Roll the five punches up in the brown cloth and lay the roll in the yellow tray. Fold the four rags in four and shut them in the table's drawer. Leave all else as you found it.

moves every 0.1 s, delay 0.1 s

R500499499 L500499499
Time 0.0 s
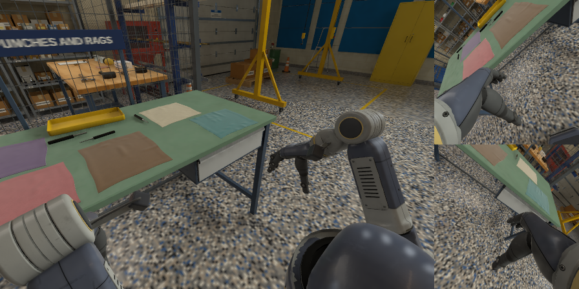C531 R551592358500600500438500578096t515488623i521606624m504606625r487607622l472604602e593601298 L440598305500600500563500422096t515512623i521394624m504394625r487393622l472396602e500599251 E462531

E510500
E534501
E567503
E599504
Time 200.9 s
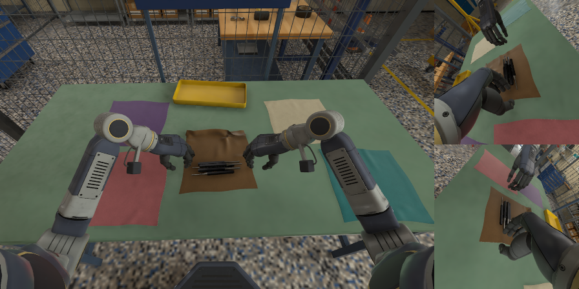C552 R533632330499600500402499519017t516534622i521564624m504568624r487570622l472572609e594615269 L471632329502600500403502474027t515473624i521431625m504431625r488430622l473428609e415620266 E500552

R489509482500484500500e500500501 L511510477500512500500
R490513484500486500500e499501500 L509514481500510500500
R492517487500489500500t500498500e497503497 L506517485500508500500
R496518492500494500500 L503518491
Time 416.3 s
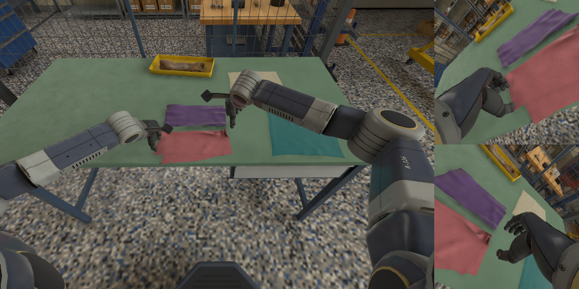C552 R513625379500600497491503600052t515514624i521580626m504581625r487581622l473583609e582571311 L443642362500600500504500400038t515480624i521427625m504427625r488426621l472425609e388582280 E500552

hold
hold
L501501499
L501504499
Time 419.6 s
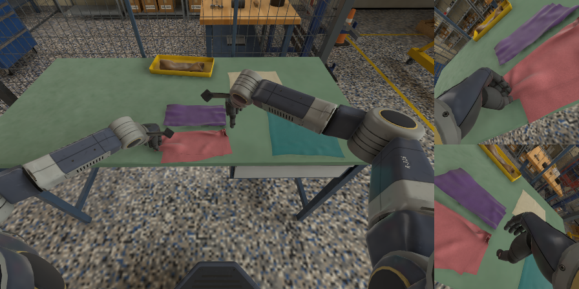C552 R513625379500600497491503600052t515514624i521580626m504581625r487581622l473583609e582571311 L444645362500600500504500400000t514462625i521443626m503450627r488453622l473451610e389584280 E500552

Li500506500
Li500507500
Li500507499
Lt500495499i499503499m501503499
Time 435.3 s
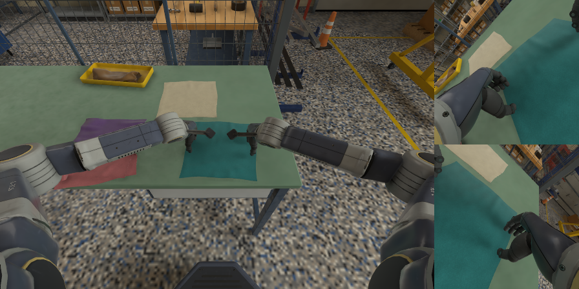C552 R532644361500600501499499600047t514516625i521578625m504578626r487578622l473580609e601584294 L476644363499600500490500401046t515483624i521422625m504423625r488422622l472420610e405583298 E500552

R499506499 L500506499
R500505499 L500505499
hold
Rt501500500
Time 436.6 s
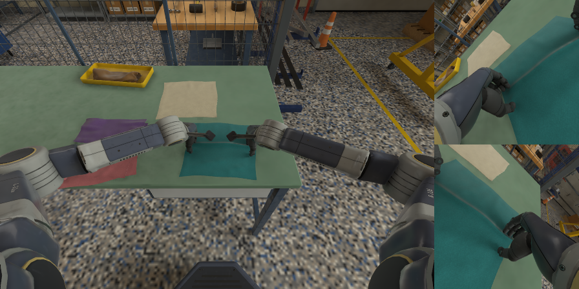C552 R532645361499600501499499600032t514521625i521568625m504568625r487569622l472570609e601585295 L476646364500600501490501401032t515478624i521431625m504431625r488434622l473426610e405585298 E500552

Rt501505500i500495500m500495500r500495500l500495500 Lt500496500i500505500m500504500r500506500l500504500
Rt501506500i500495500m500495500r500495500l500495500 Lt500496500i500505500m500504500r500506500l500504500
Rt500506500i500495500m500495500r500495500l500495500 Lt500496500i500505500m500504500r500506500l500505500
Rt500506500i500495500m500495500r500495500l500495500 Lt500496500i500505500m500504500r500506500l500505500
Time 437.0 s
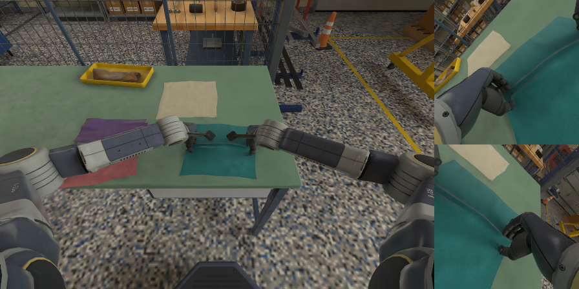C552 R532645361499600501499499600021t515526625i521562625m504562625r487562622l472564609e601585295 L476646364500600501490501401023t515474624i521436625m504436625r488441622l473432610e405585298 E500552

Rt500506500i500495500m500495500r500495500l500495500 Lt500496500i500505500m500504500r500506499l500505500
Rt500506500i500495500m500495500r500495500l500495500 Lt500495500i500505500m500504500r500506499l500506500
Rt500506500i500495500m500495500r500495500l500495500 Lt500495500i500505500m500504500r500506500l500506500
Rt501506500i500494500m500495500r500495500l500495500 Lt500495500i500505500m500504501l500506500
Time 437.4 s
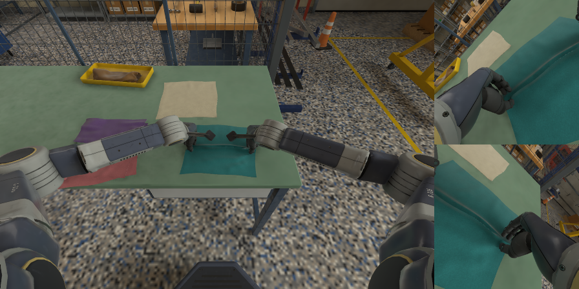C552 R532645361499600501499499600010t514531625i521556626m504556625r487557622l472558609e601585295 L476646364500600501490501401014t515470624i521441626m504440625r488448622l472438610e405585298 E500552

Rt501506500i500494500m500495500r500495500l500495500 Lt500495500i500505500m500504501r500505500l500506500
Rt501506500i500494500m500495500r500495500l500495500 Lt500495500i500506500m500504500l500506500
Rt500507500i500494499m500495500r500494500l500495500 Lt500494500i500506500m500505500r500503500l500506500
Rt500503499m500494499r500495500l501495500 Lt500493500i500507499m500505500l500506500
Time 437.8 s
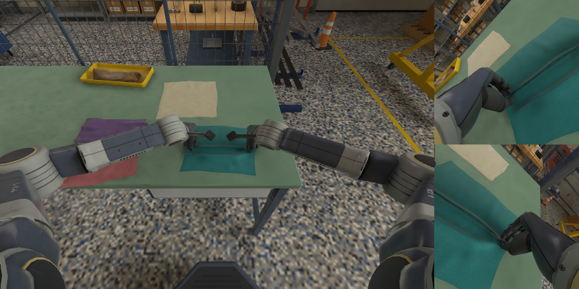C552 R532645362499600501499499600002t515535626i521551626m504552626r487551622l472552609e601585295 L476646364500600501490501401006t515466625i521446626m504445625r488452622l472446610e405585298 E500552

Rt501508498i499495499m500497499 Lt500492499i500507498m500505500l500505499
Rt501513496i499493497m501496498 Lt500492499m500505500
Rt502516496i499491497m501496498 Lt500497499i499503499m500506500
Rt502516495 Lt500491497i499505498m500502499
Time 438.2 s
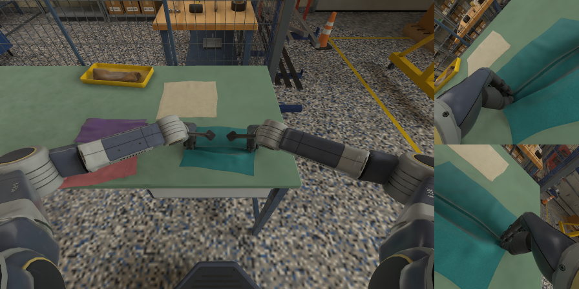C552 R532645362499600501499499600000t515535625i521549625m504551626r487547622l473549609e601585295 L476645364500600500490500401000t515465626i522449626m504450626r488453622l472451609e405585298 E500552

Lt501485496i499508497m500502498
Lt501483495i499509497m500502498
hold
hold
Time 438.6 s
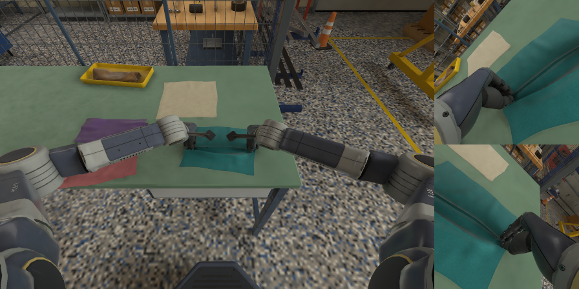C552 R532645362499600501499499600000t515535625i522550626m504551626r487547622l473549609e601585295 L476645364500600500490500401000t515463625i521450626m504449626r488453622l472451609e405585298 E500552

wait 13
R501499499 L499498499
R501493499e501493503 L499493499
R500486499 L499487499
R500481498 L500481498e498489503
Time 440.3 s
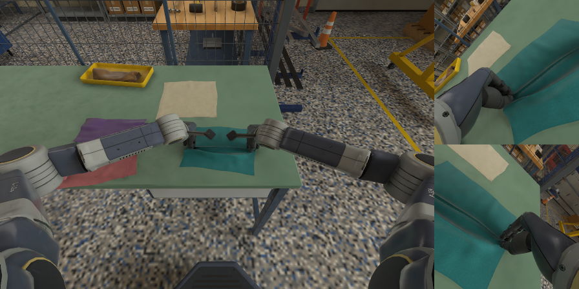C552 R532643361500600501499499600000t515535625i522550626m504551626r487547622l473549609e602582295 L476643363499600500490500401000t515460625i521453625m504450626r488453622l472451609e405583298 E500552

R500479499 L501478498e498486504
R500478499 L501477499e499488504
R499477500501500500500 L501478500501500500500e498490503
R500477501503500499500 L500478501503500499500e498491502
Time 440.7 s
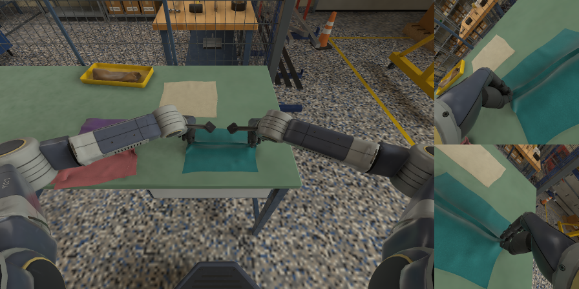C552 R532634361500600501499499600000t515535625i522550626m504551626r487547622l473549609e603578296 L476634363499600500490500401000t514460625i521452625m504450626r488453622l472451609e404578299 E500552

R500477501505500499500 L500477501505500499500
R500478501505500500500 L500477500505500500500
R499478501505500500500 L500478501505500500500
R499478502505500500500 L501478503505500500500
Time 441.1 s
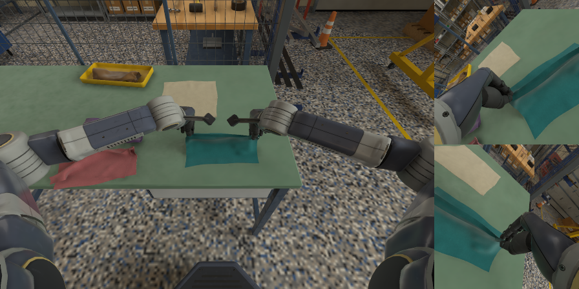C552 R532624362500600508499492600000t515535625i522550626m504551626r487547622l473549609e604575296 L477624364500600507490507401000t514460625i521452625m504450626r488453622l472451609e402575299 E500552

R498479505506500500500e500491503 L500480504506499500500e499493501
R499481508507499500500e500491503 L499481506507499500500e498492500
R497484511508498500500 L497483508508498500500
R496486513508498500500 L496486508508498500500
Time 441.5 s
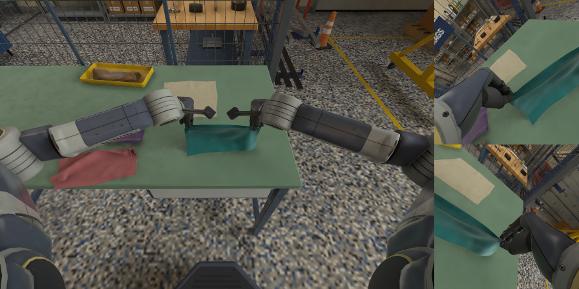C552 R532616366500598517498483598000t515535625i522550626m504551626r487547622l473549609e604572297 L476616367500599517491517402000t514460625i521452625m504450626r488453622l472451609e401572299 E500552

R496489513508498499500 L496489508508498499500
R497491513508498499500 L496491509507498499500
R497493511506498500500 L497493508506498500500
R498494508505498500500 L498494505505498500500
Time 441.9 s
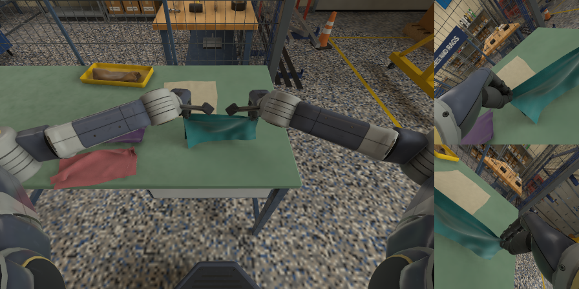C552 R530611372500596528495472596000t515535625i522550626m504551626r487547622l473549609e603572298 L474611372500596527494527404000t514460625i521452625m504450626r488453622l472451609e401573299 E500552

R499496504503499500500 L499496502503499500500
hold
hold
hold
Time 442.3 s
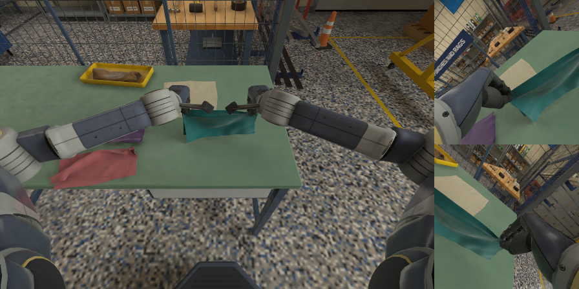C552 R529610374500595532494468595000t515535625i522550626m504551626r487547622l473549609e603572298 L474610373500595531495531405000t514460625i521452625m504450626r488453622l472451609e401573299 E500552

hold
hold
L500501499
hold
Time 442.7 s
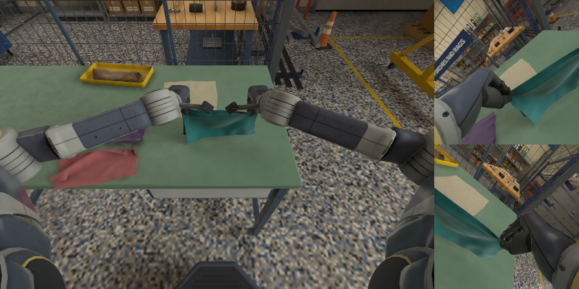C552 R529610374500595532494468595000t515535625i522550626m504551626r487547622l473549609e603572298 L474610373500595531495531405000t514460625i521452625m504450626r488453622l472451609e401573299 E500552

hold
hold
hold
hold
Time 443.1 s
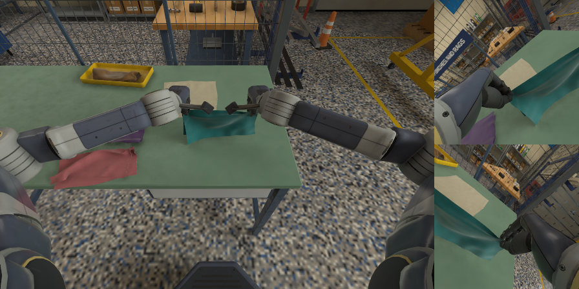C552 R529610374500595532494468595000t515535625i522550626m504551626r487547622l473549609e603572298 L474610374500595531495531405000t514460625i521452625m504450626r488453622l472451609e401573299 E500552

hold
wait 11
R500499496 L501499496499500500500
R501498493499500500500 L501498493
R501498491498500500500e502495499 L501497491499500500500e499495501
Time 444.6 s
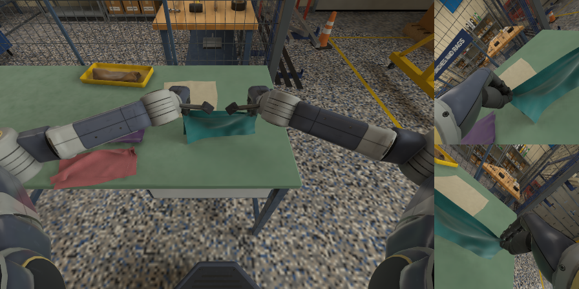C552 R530610373500595531494469595000t515535625i522550626m504551626r487547622l473549609e603572297 L474610372500595530495530405000t514460625i521452625m504450626r488453622l472451609e401573298 E500552

R501498490498500500500 L500497490498500500500
R501498489498500500500 L501497489498500500500
R501498488497500500500 L501497488497500500500
R501498488497500500500 L501497487497500500500
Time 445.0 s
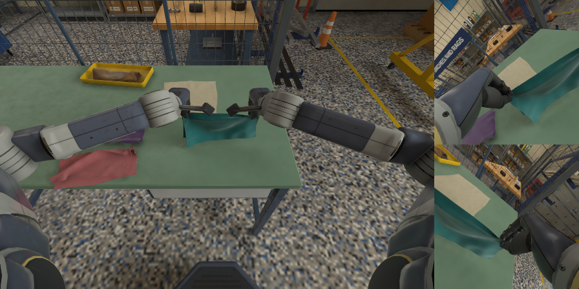C552 R530609369500596528494472596000t515535625i522550626m504551626r487547622l473549609e605571297 L475609368500596527495527404000t514460625i521452625m504450626r488453622l472451609e400571298 E500552

R501498487497500500500 L501497487497500500500
R501497486497500500500 L501497486497500500500
R501497484497500500500e503495498 L502496485497500500500
R502497483497500500500e504494497 L502497483497500500500
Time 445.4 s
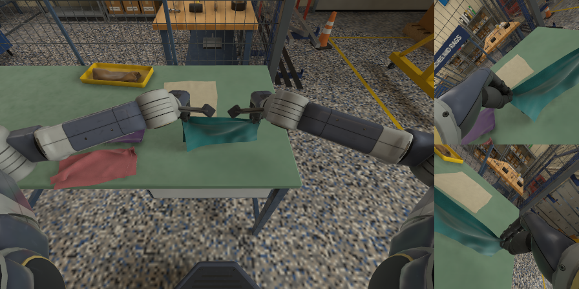C552 R531608362500597523494477597000t515535625i522550626m504551626r487547622l473549609e606569295 L476608361500598522495522403000t514460625i521452625m504450626r488453622l472451609e400571298 E500552

R502497483496500500500 L502497483496500500500
R502496483496500500500 L501496482496500500500
R501497482496500500500 L501496482496500500500e500493501
R501498482496500500500 L501497482496500500500e500494501
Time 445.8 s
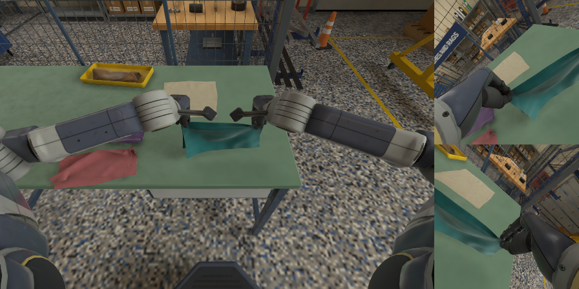C552 R531607355499598518494482598000t515535625i522550626m504551626r487547622l473549609e608568294 L476607354500599517495517402000t514460625i521452625m504450626r488453622l472451609e399569298 E500552

R501498482496500500500 L501497482496500500500
R501499482497500500500 L501498482496500500500
R501499482497500500500 L501499482497500500500
R500500482497500500500e502496498 L501500481497500500500
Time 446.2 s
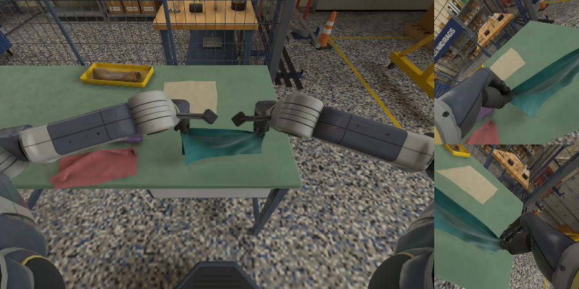C552 R532607347499599512494488599000t515535625i522550626m504551626r487547622l473549609e610568292 L477606346500599511496511401000t514460625i521452625m504450626r488453622l472451609e398569298 E500552

R500501482497500499500 L500501481497500501500
R500502482496500499500 L500501482497500501500
R500502482496500500500 L500501482497500500500
R500501482497500500500 L500500482497500500500e497499499
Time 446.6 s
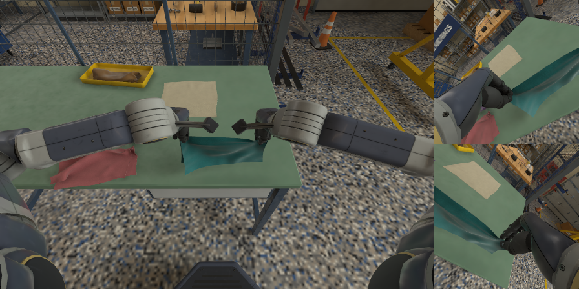C552 R532608340500600508494492600000t515535625i522550626m504551626r487547622l473549609e610567291 L477607339499600507496507400000t514460625i521452625m504450626r488453622l472451609e398569297 E500552

R500501482497500500500 L500500482497500500500e500498500
R500501482497500500500 L500501481496500500500e500499500
R500502482497500500500 L500502481496500500500
R499504483497500500500 L499504483497500500500
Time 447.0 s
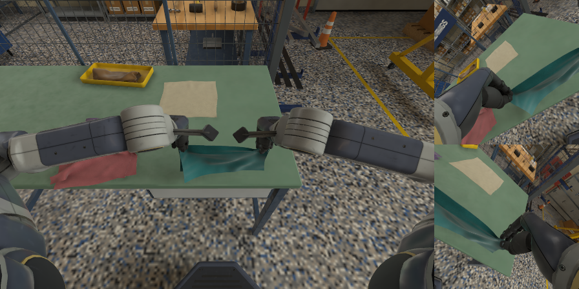C552 R532609331500600503494497600000t515535625i522550626m504551626r487547622l473549609e611568290 L477608330500600502496502400000t514460625i521452625m504450626r488453622l472451609e398569297 E500552

R500507484496500500500 L500507485496500500500
R500510487496500500500e501502498 L500511488496500500500
R500513491496500500500e501503498 L500514491496500500500
R500516495496500500500e501506498 L500516496496500500500
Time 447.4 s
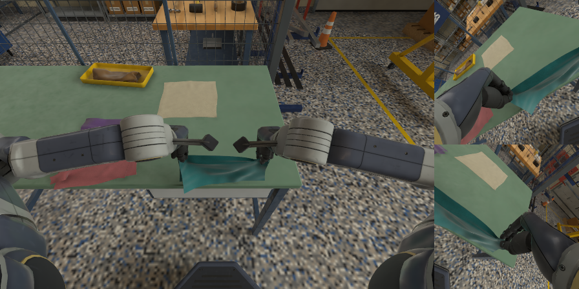C552 R532614326500600497494503600000t515535625i522550626m504551626r487547622l473549609e612569289 L477613325500600496496496400000t514460625i521452625m504450626r488453622l472451609e398572296 E500552

R500517500495500500500 L500517501495500500500
R500515505495500500500 L500515507495500500500
R499513509496499500500 L500513511496500500500
R499511512497500500500 L500511514497500500500
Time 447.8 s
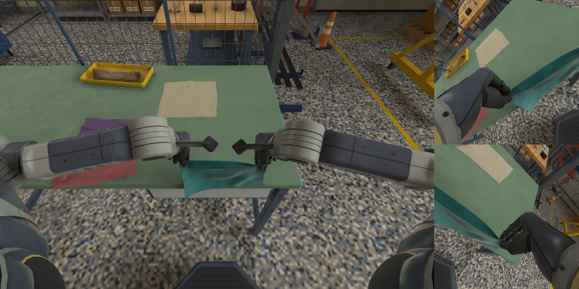C552 R532621329500600490494510599000t515535625i522550626m504551626r487547622l473549609e611572289 L477620329500599489496489401000t514460625i521452625m504450626r488453622l472451609e398575296 E500552

R500510514497500500500 L499510514497500500500
R500510514496500500500 L499510514497500500500e502500502
R500510513497500500500 L500510513497500500500
R500510513497500500500 L500510513497500500500
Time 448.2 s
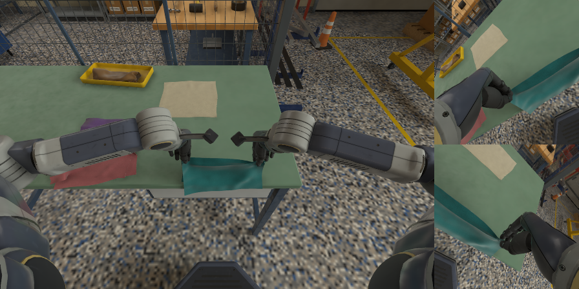C552 R532625335500599485494515599000t515535625i522550626m504551626r487547622l473549609e609574291 L476624335499599484496484401000t514460625i521452625m504450626r488453622l472451609e399575296 E500552

R500510513497500500500e494500506 L500511513497500500500
R499510514497500500500 L500512513497500500500
R500511513497500500500 L500511513497500500500
R500511513497500500500 L500511513497500499500
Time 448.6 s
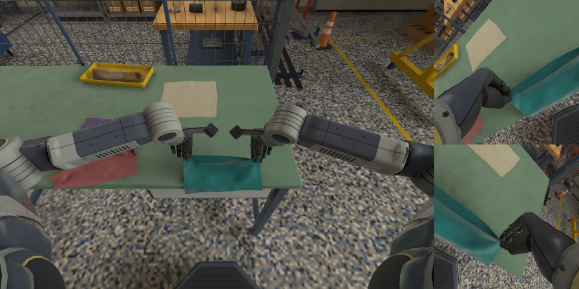C552 R532631341500598479494521598000t515535625i522550626m504551626r487547622l473549609e606575293 L477630341499598478495478402000t514460625i521452625m504450626r488453622l472451609e401577298 E500552

R500511513497500500500 L500511513497500499500
R500510513497500500500 L499511513497500500500
R500510513497500500500 L499511513497500500500
R501509514497500500500 L500511513497500500500
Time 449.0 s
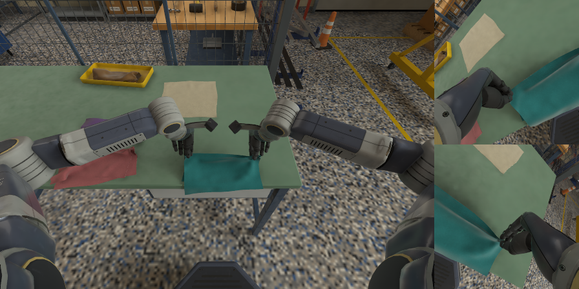C552 R532635347500597475494525597000t515535625i522550626m504551626r487547622l473549609e603577296 L476634346500596474495474404000t514460625i521452625m504450626r488453622l472451609e404579299 E500552

R500509513496500500500 L499510513497500500500e508500506
R500509513497500500500 L499509512497500500500e507499506
R500508512497500500500e492500507 L499509511497500500500
R501507511497500500500e492499507 L499508511497500500500
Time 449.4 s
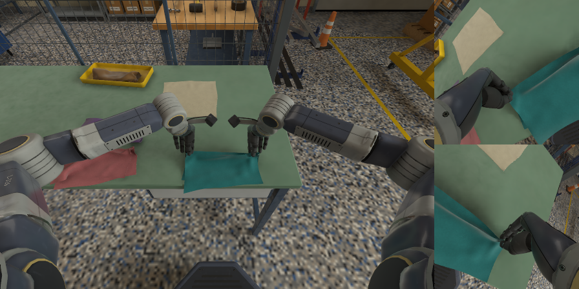C552 R532639353500595469494531595000t515535625i522550626m504551626r487547622l473549609e600577299 L476639353500595468495468405000t514460625i521452625m504450626r488453622l472451609e407579301 E500552

R501506511497500500500e492500506 L500507510497500500500
R500506510e492501506 L500507509498499500500
R500504509498500500500 L500505509498500500500
R500503509 L499504508
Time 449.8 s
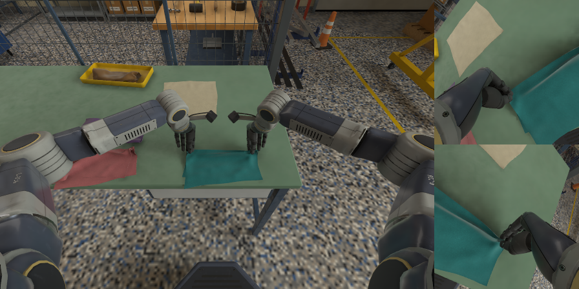C552 R532642358500594465494535593000t515535625i522550626m504551626r487547622l473549609e596577301 L476642357500593464495464407000t514460625i521452625m504450626r488453622l472451609e411580303 E500552

R500502508499500500500 L499502508499500500500
R500503506499500500500 L500502507
R500502506499500500500 L500502506499499500500
L500501503
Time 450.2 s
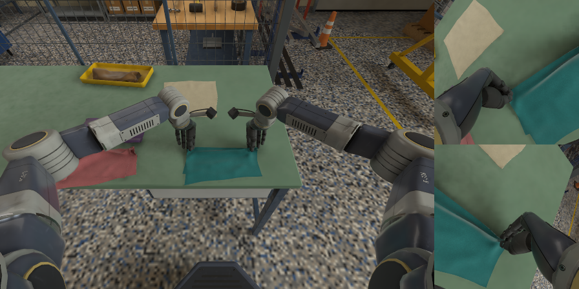C552 R532643361500593463494537593000t515535625i522550626m504551626r487547622l473549609e594578303 L476643360500593462496462407000t514460625i521452625m504450626r488453622l472451609e413580305 E500552

hold
hold
hold
hold
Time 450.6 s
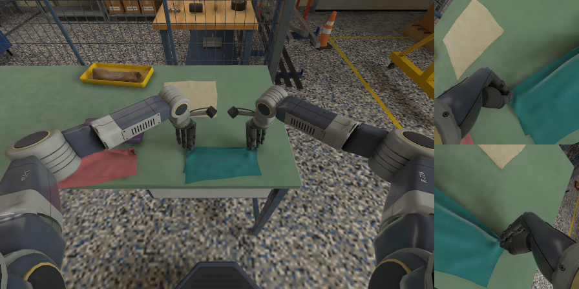C552 R532643361500593463494536593000t515535625i522550626m504551626r487547622l473549609e593578303 L476643360500593463496463407000t514460625i521452625m504450626r488453622l472451609e413580305 E500552

Ri498492497m500496498
Rt501509497i499498499m500501499r500505500l498506501 Lt501495498i500499500m500498499r499494500l499495501
Rt501497499i500510501m500511500r500513501l498517501 Lt501507500i501488502m500489500r499485501l499488501
Rt501489499i500517500m500514500r499524502l500522500 Lt501516500i500480501m501486500r500482500l500482501
Rt501488499i500521500m500518500r500517500 Lt501516500i501480500m501483500r500483500l501482500
Ri500514498m500511499l501508499 Lt500511500i500486499r501490499
